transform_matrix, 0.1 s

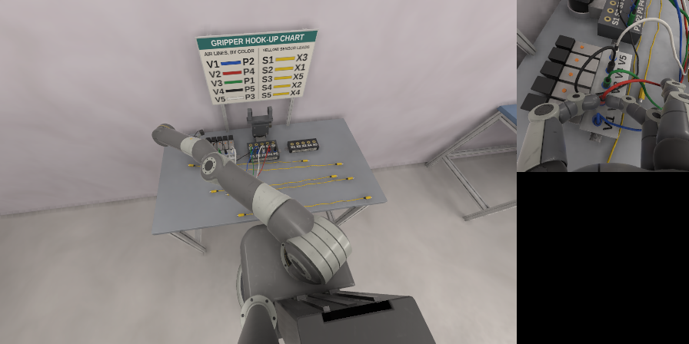R 680 300 911, 10 -66 -74, -98 -20 4, 7, tips 0 -17 158, 30 105 172, 0 13 160, -30 103 173. Base. Camera 7 147 1763, 51 -8 -86, -15 -99 0
matrix: 0.178 -0.979 0.102 0.680 -0.724 -0.201 -0.660 0.300 0.666 0.043 -0.744 0.911; gripper: 0.007; thumb: 0.000 -0.017 0.158; index: 0.030 0.105 0.172; middle: 0.000 0.013 0.160; ring: -0.030 0.103 0.173
base: 0.000 0.000 0.000

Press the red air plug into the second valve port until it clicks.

matrix: 0.178 -0.979 0.101 0.680 -0.725 -0.200 -0.659 0.300 0.666 0.044 -0.745 0.911; gripper: 0.024; thumb: 0.000 -0.026 0.158; index: 0.030 0.121 0.161; middle: 0.000 0.023 0.160; ring: -0.030 0.125 0.157
